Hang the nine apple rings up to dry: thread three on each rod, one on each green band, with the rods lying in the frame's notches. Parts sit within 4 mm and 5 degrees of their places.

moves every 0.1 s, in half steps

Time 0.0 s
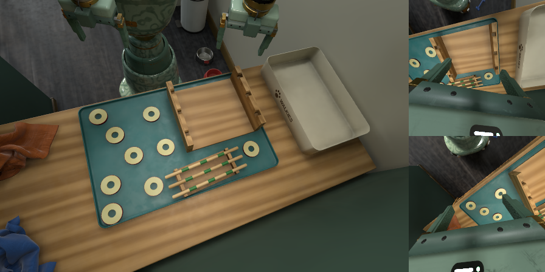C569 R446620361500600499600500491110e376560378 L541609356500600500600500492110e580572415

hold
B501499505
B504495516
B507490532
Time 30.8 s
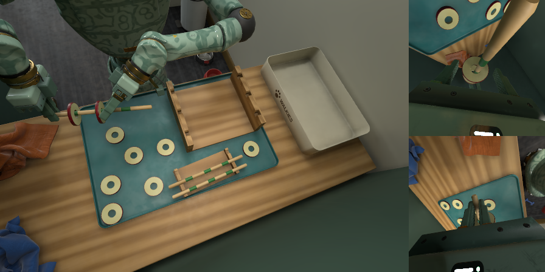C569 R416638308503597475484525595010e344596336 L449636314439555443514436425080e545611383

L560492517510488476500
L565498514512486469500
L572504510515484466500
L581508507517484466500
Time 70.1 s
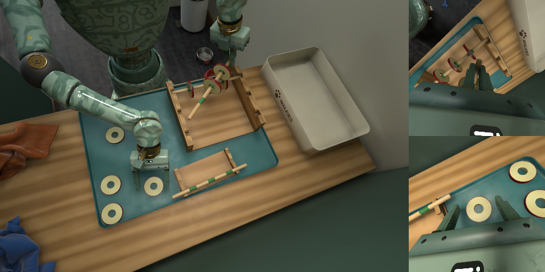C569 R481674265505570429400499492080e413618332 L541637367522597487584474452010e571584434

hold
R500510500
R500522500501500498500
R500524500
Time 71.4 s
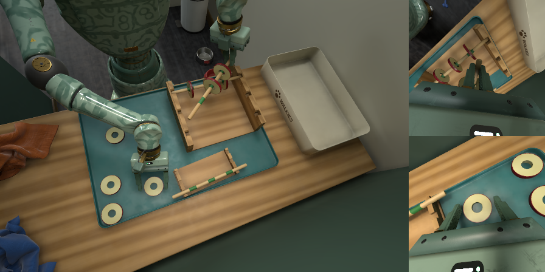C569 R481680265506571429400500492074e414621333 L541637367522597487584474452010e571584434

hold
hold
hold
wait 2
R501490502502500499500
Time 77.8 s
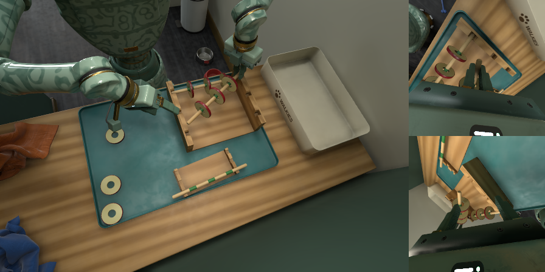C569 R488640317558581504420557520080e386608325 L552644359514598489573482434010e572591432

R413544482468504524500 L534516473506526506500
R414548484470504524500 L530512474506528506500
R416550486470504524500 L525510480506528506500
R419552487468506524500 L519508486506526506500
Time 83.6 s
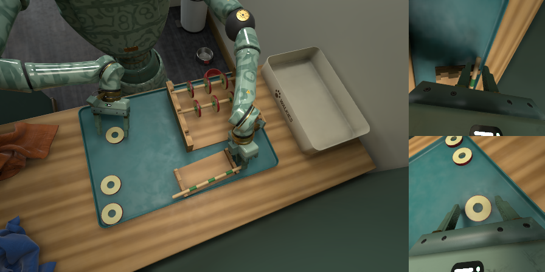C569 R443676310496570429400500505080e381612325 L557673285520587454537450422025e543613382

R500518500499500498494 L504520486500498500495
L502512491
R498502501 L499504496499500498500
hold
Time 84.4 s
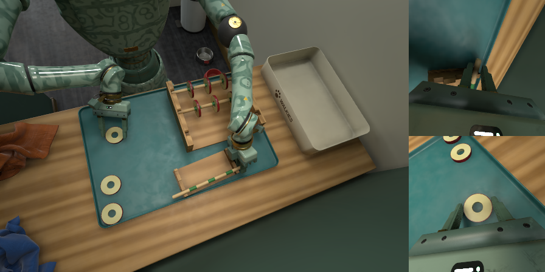C569 R443679310497570429400500505064e381614325 L558676283521587455537450422019e539616379

hold
hold
hold
hold
R500488500502500499500 L501496502
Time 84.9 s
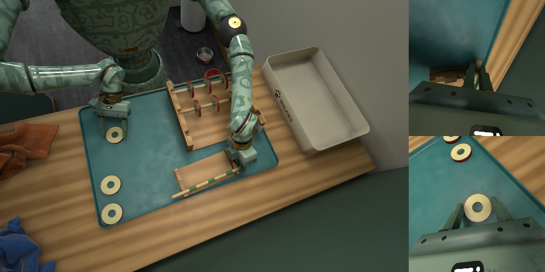C569 R443679310497570429400500505062e381614325 L558676283521587455537450422010e539616379

R500478500503500497500 L499490502
R502470501509502487500 L498474507501500502500
R504470501514502477500 L493458517503498503500
R506468500518502471500 L484446538507496504500
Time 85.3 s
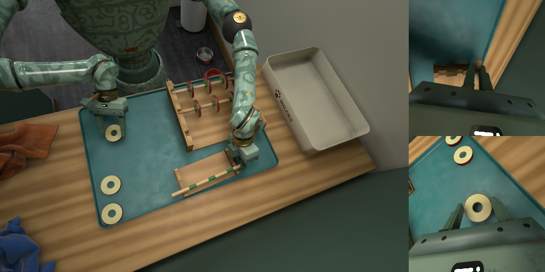C569 R443674310502574433401509506062e376611325 L557672285520587456538451421010e542613381

R511466501519504467500 L474442560512496507500
R515466502521504466500 L469444576512496507500e557448552
R517466501523504466500e452490508 L467448585511496507500e555448557
R519462501523504466500 L467454590511496507500
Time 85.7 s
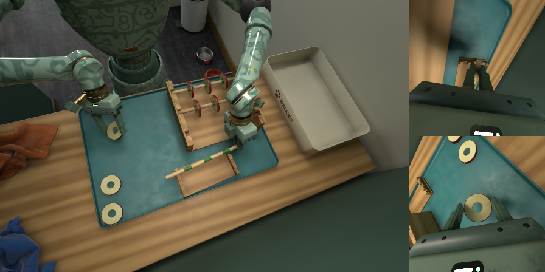C569 R447666309522582446407534513062e365609327 L551658301518591463542459419010e553603391

R523460501523504466500 L465456590510496505500
R528460502524504468500 L465460590510496505500
R530458501524504468500 L465460592510498505500
R530454503524504468500 L468460593510498505500
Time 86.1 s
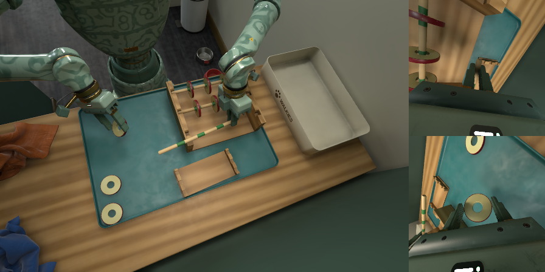C569 R452658310540582459418552523062e359608329 L544650319516594468545465418010e562596403

R531452505526504469500 L468462593510496505500
R531452505526504469500 L466462594510496505500
R533454505526504469500 L467462591511496507500e516464552
R531456507526504469500 L468464587510496505500
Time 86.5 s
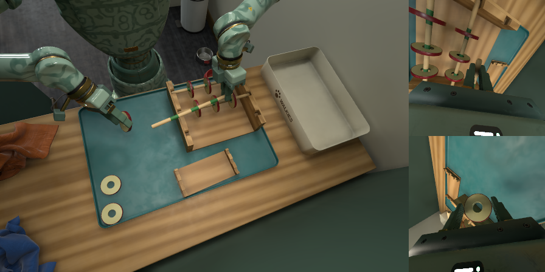C569 R458650310555579471430562535062e356609330 L538643336514595473547470417010e567589414

R530456510526504469500 L472468581507498504500
R528460510527506471500 L477474563505500503500
R528464510527504471500 L484482544
R526470511529504472500 L492490523
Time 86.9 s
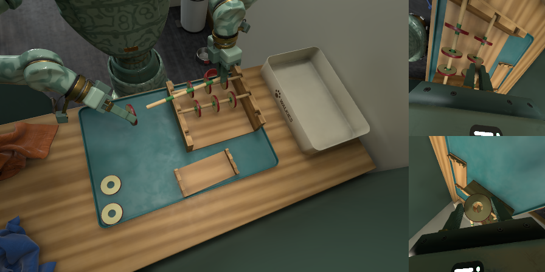C569 R465641312572568485447567552062e355610330 L534637350512596477548474416010e569585422

R522476512529504472500 L497496509
R522482512526504475500
R521490513521502479500
R519494513515502487500
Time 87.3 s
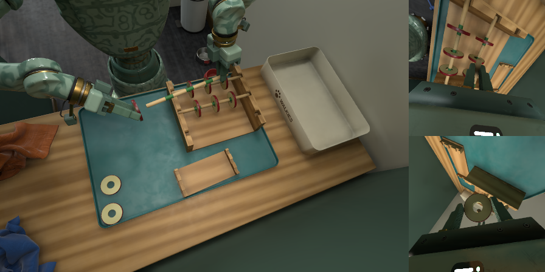C569 R470638315582557494460565565062e354615331 L534637351512597477548474416010e569585423

R514496510508500493500
R509498508503500497500
hold
hold
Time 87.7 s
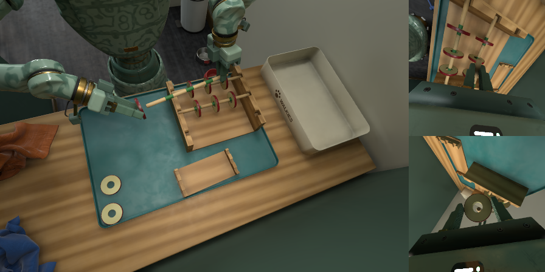C569 R472638316583555496461564567062e355616331 L534637351512597477548474416010e569585423

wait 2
R507498504
R518496511
R534496521
R547498530
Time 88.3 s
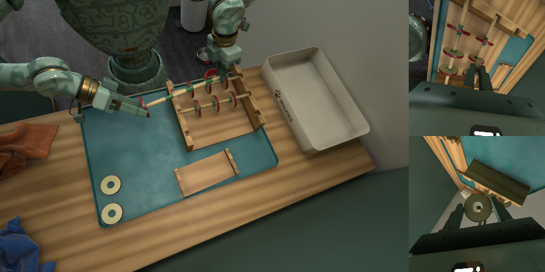C569 R476637318583555495461564567062e359616329 L534637351512597477548474416010e569585423

R562500540
R575502546e573494484
R584500550
R587498553
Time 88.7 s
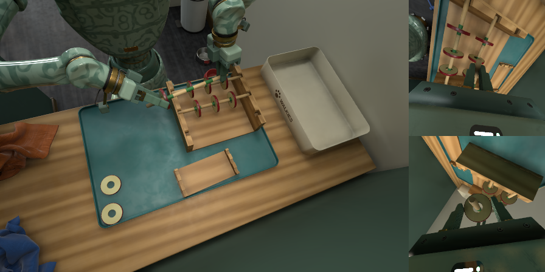C569 R491637326583555495461564567062e373615326 L534637351512597477548474416010e569585423

R588500555
R587500553
R582500550
R577500548500500500500
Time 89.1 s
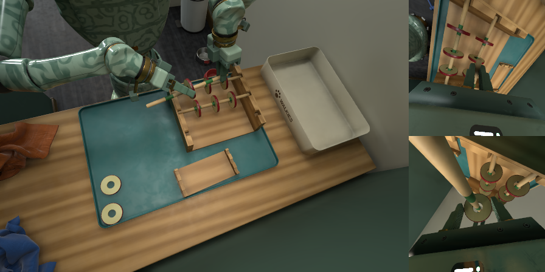C569 R507638336583555495461564567062e393616326 L534637351512597477548474416010e569585423

R565500541
R552502532
R534502521
R521504513
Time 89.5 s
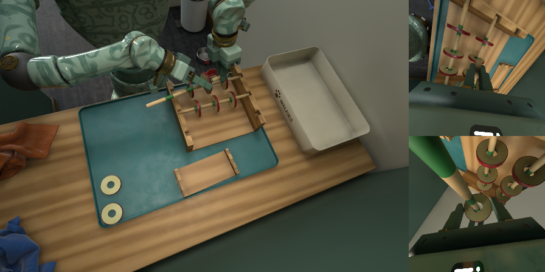C569 R521638344583555495461564567062e405616329 L534637351512597477548474416010e569585423

R509502508
hold
hold
hold
hold
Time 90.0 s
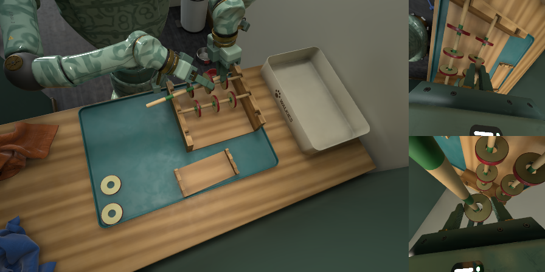C569 R522639344583555495461564567062e407616329 L534637351512597477548474416010e569585423

R500498500500500500518
hold
hold
hold
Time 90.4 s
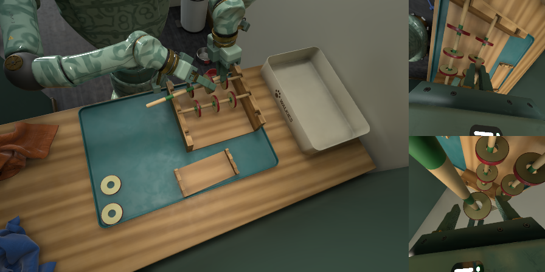C569 R522638344583555495461564567080e407616329 L534637351512597477548474416010e569585423

R496498501
R488492502
R473484500
R448476493496502507500
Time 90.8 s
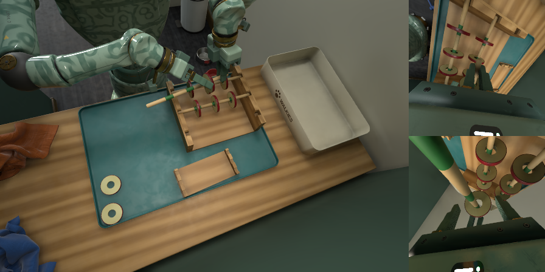C569 R519637344583556495461564567080e404615328 L534637351512597477548474416010e569585423

R428472484493504517500
R419478472489506526500
R417490460487506533500
R415502446484506536500
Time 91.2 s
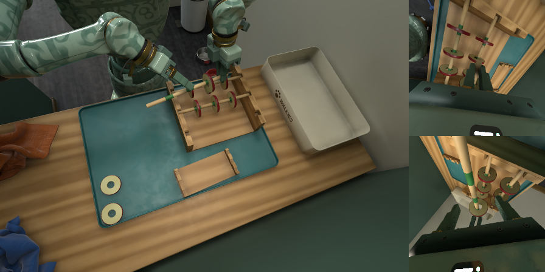C569 R502633337571569487452561563080e395604326 L534637351512597477548474416010e569585423

R414512436484506536500
R413520428484506536500
R415526421485504534500
R419530418485504534500
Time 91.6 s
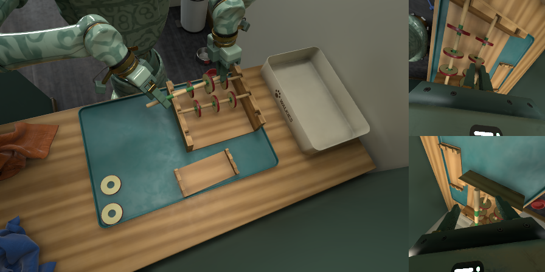C569 R484637322551582476440554559080e385596326 L534637351512597477548474416010e569585423

R422536415485504532500
R426538414485504532500
R428542413485502532500
R432544414485502532500
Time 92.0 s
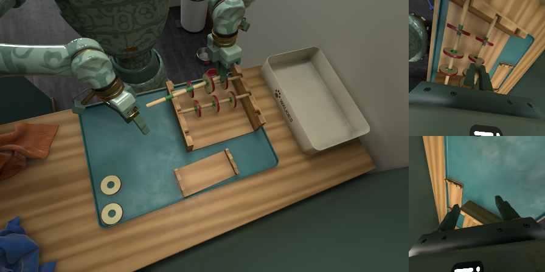C569 R468646304531589466429545555080e379596326 L534637351512597477548474416010e569585423

R436546413485502532500
R441548415483500532500
R445548416483500532500
R451548421481500535500
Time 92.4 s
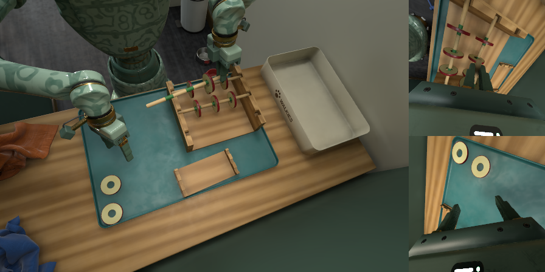C569 R455656287510590457420533550080e379599325 L534637351512597477548474416010e569585423

R456546425481500535500
R463544434481498535500
R469542440480498537500e544514501
R477538451480498537500
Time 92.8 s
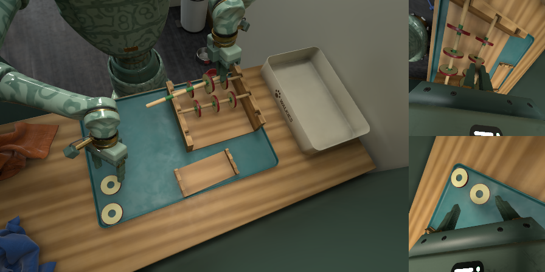C569 R448665274490584447414519547080e386603325 L534637351512597477548474416010e569585423

R483532459479496535500
R489528470483496532500
R491528478484496530500
R495526485489498520500
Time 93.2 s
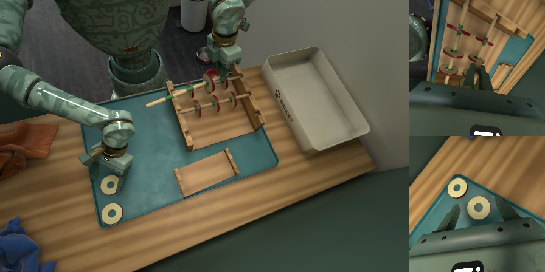C569 R445672267470571437410501543080e396608326 L534637351512597477548474416010e569585423

R498522492495498510500
R499512496
R500504500
hold
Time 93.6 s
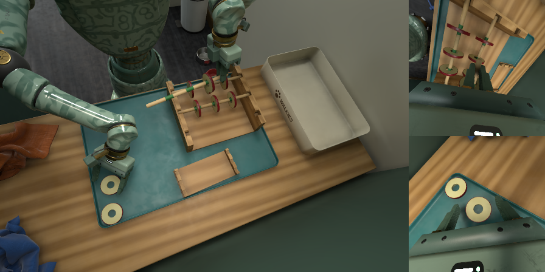C569 R445674266469570436409499542080e398610327 L534637351512597477548474416010e569585423

hold
R500510500499500498500
R500520500
R500522500
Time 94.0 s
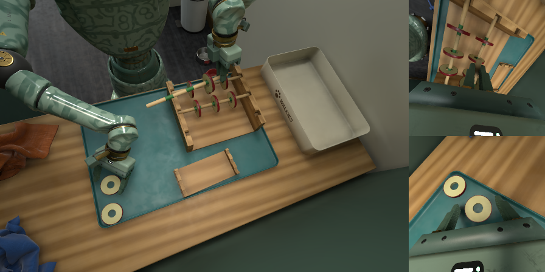C569 R445677266470570435409500542080e399612327 L534637351512597477548474416010e569585423

R502516501
R501508502
hold
hold
R498500501500500500494
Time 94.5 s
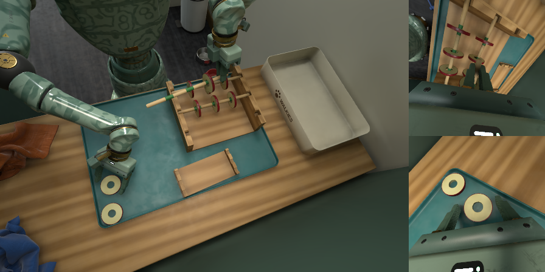C569 R445679266470570435409500542080e399613327 L534637351512597477548474416010e569585423

hold
hold
hold
R500498500500500500487
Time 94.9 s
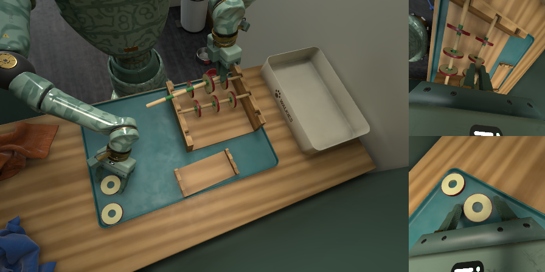C569 R445679266470570436409500542074e399613327 L534637351512597477548474416010e569585423

hold
R501498502499500498497
hold
hold
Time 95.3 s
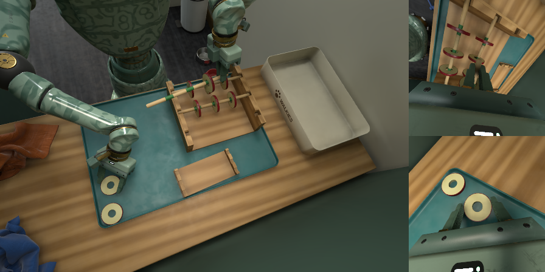C569 R445679266470570435409500542062e399613327 L534637351512597477548474416010e569585423

hold
R500492500
R501484502501500498500
R502476508507500488500
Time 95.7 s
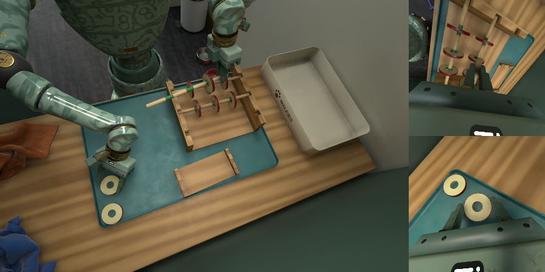C569 R445677266471571436409501542061e399613327 L534637351512597477548474416010e569585423

R504474513511498476500
R510468518514498469500
R511466524517498466500
R516464531518498463500e446474495
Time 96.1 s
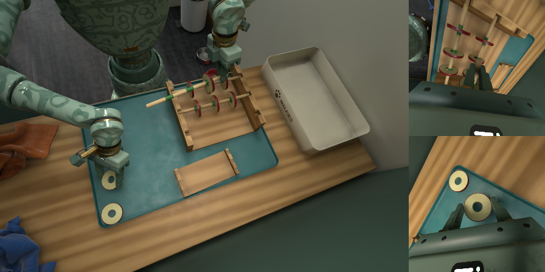C569 R447671270490582444411518542061e388608325 L534637351512597477548474416010e569585423

R520462538518498463500
R522458546518496463500
R526454553518496463500
R528452558519498465500
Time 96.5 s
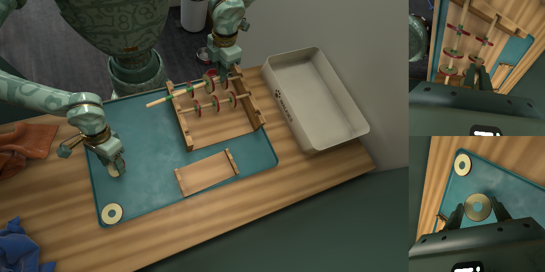C569 R453662280514588454417536544061e377604325 L534637351512597477548474416010e569585423

R529450562519498465500
R530450564519498465500
R531448568521496465500
R529450568521496465500
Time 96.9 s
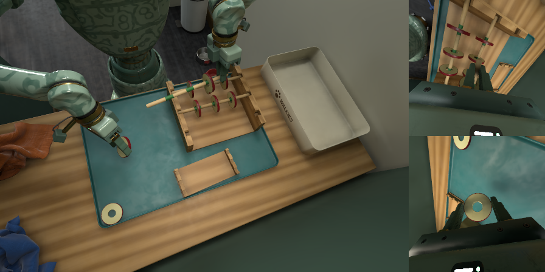C569 R459652293537587466428550548061e369602326 L534637351512597477548474416010e569585423

R529452567521498465500
R527456563521498465500
R527458561521496465500
R523464556521496465500
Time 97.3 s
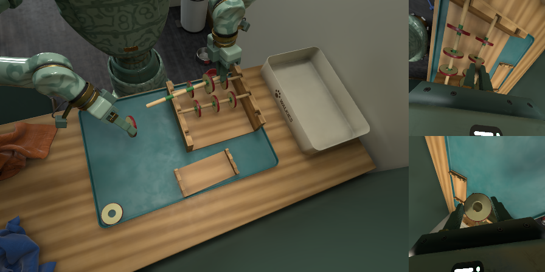C569 R465643306559578479441560554061e362604328 L534637351512597477548474416010e569585423

R521468548523496464500
R519474540523496464500
R516480533521496466500
R513488523518498471500
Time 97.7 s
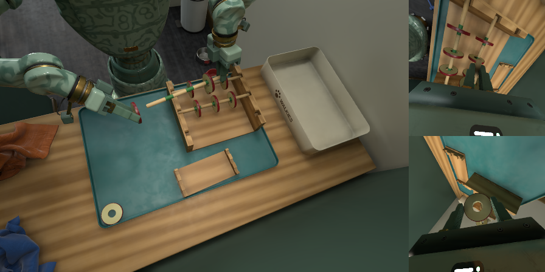C569 R469638314577563491455564563061e356610330 L534637351512597477548474416010e569585423

R513494517515498474500
R512496513509498483500e492514502
R511498509506498492500e502502499
Re504500499
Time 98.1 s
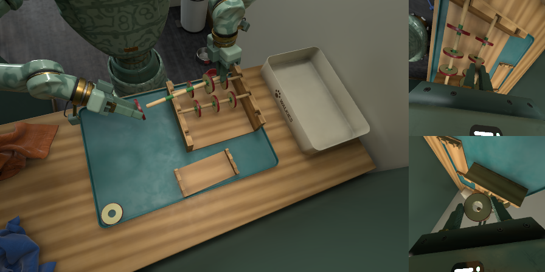C569 R472637316583555496461564566061e355614331 L534637351512597477548474416010e569585423

hold
hold
hold
R506498506
R516498512
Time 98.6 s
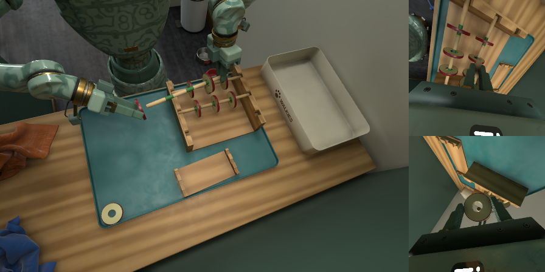C569 R472637316583555496461564566061e355614330 L534637351512597477548474416010e569585423

R529500518
R539500526
R554498534
R564498539
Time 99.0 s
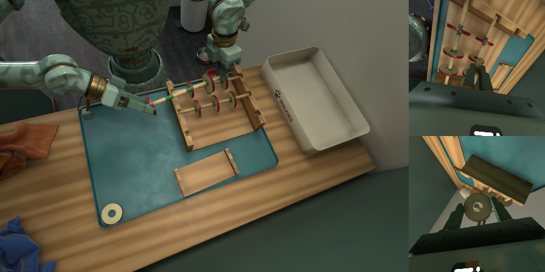C569 R480638321583555496461564566061e363614328 L534637351512597477548474416010e569585423

R572500543
R575500546
R572500545
R565500541
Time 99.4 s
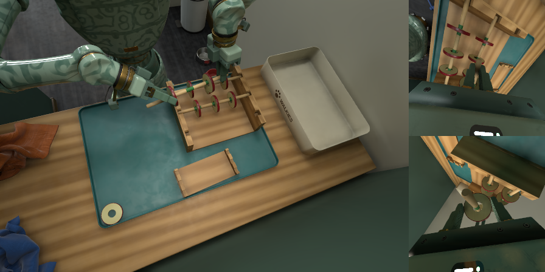C569 R496638329583555496461564567061e378614325 L534637351512597477548474416010e569585423

R555500536
R544500528
R529502518
R516504512
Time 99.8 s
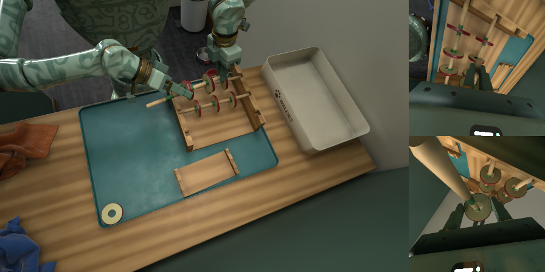C569 R506638335583555496461564566061e389615326 L534637351512597477548474416010e569585423

R508502506
hold
hold
hold
R499498502500500500519
